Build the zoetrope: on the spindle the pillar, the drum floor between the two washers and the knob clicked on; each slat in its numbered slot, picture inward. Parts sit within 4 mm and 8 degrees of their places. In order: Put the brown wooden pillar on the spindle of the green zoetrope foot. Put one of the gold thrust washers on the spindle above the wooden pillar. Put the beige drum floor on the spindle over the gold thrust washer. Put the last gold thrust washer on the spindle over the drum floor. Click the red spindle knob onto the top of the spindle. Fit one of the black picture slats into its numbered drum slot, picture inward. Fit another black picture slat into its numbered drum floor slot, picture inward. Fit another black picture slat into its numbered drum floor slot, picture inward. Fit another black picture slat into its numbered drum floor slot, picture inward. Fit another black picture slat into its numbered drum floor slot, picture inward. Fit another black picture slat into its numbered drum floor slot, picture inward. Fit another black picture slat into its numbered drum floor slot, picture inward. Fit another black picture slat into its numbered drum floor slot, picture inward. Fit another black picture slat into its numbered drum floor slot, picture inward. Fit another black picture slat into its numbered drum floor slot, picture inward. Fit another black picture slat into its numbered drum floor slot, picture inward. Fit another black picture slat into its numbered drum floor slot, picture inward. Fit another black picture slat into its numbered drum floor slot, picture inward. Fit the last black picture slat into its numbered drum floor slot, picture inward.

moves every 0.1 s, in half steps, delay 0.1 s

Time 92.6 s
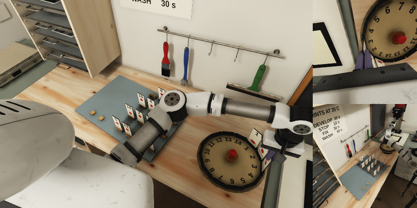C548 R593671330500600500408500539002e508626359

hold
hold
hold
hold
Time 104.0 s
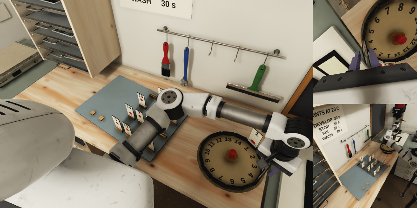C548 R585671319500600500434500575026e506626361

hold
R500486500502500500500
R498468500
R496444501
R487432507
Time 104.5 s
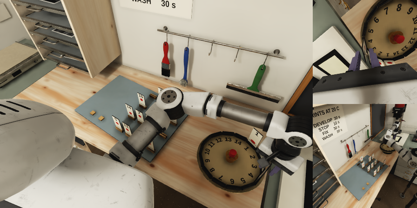C548 R585668319500600500434500575026e506624360

R462442521500498500500
R435462537500494500500
R409484551500486500500
R392498559500476500500
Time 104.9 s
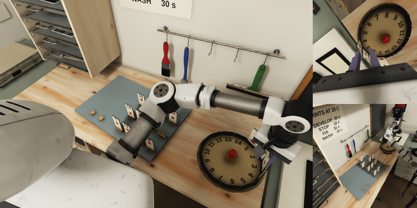C548 R577656324500600501432500573026e499618363

R385508561498466502500
R385512561498458502500
R385516561500452502500e373492539
R384518559500446502500
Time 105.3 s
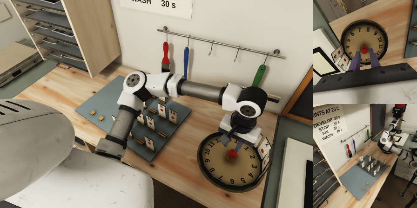C548 R551657338500600500414500552026e468617378

R384516559498444500500
R384516559498444500500
R384516559498444502500
R386516559500444502500
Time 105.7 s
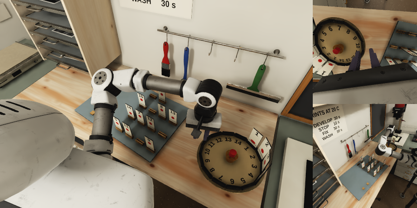C548 R529660350501600500402501518026e445617381

R386516559500444502500
R384516559498444500500
R384516559500444500500
R386516559500444502500
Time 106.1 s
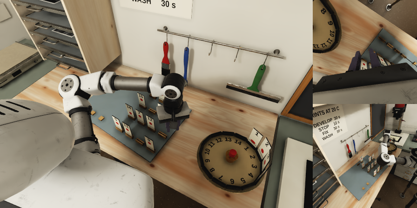C548 R501664364501600500404501471026e409621374

R386516559500444502500
R386516559500446502500
R386514557500452500500
R386514559500460500500e420520428
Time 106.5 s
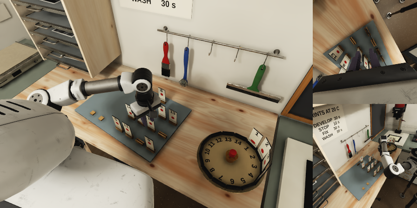C548 R476667377500600500424500435026e386626360

R388516558500470502500e431518430
R392518555500480502500e444496426
R404518548500488502500e457492436
R421516538e469506456
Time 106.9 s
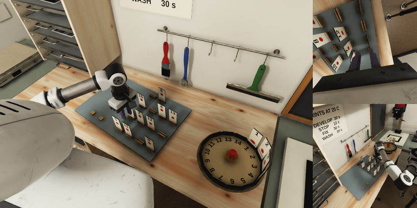C548 R452671389500600500439500421026e373627345

R447520526e480518476
R467526518500500500500e486516485
R486524509e492512494
R497518503
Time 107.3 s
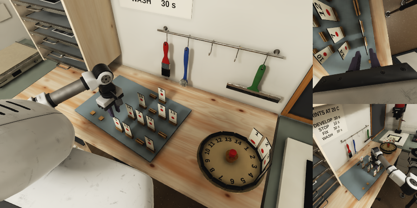C548 R441676394500600500440500420026e370631341

R500512500
hold
hold
R502500500
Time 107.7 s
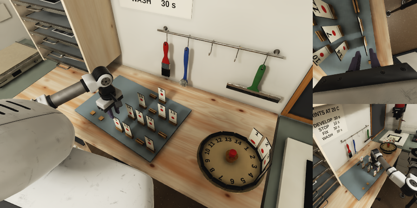C548 R441678395500600500440500420026e370632341

hold
hold
hold
R500512500
R500526500
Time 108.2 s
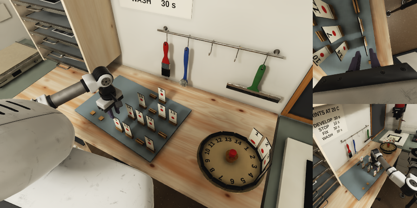C548 R441678395500600500440500420026e370632341

R500538500
R500542500
R500532500
R502516500
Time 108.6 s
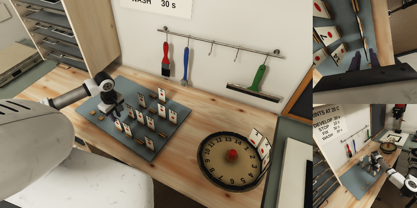C548 R441686395500600500440500420026e369636341

hold
R500500500
R498500500500500500474
hold
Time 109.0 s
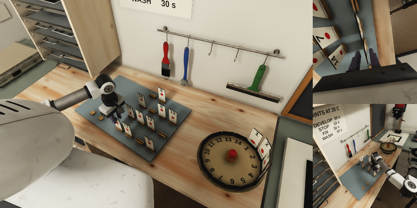C548 R441687395500600500440500420026e369636341

R500500500
hold
hold
hold
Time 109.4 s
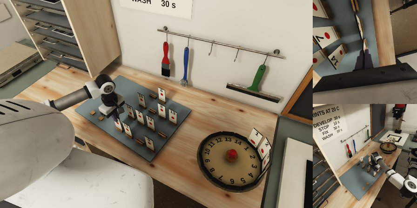C548 R441687395500600500440500420002e369636341

hold
hold
R500486500
R502468502
R507444503
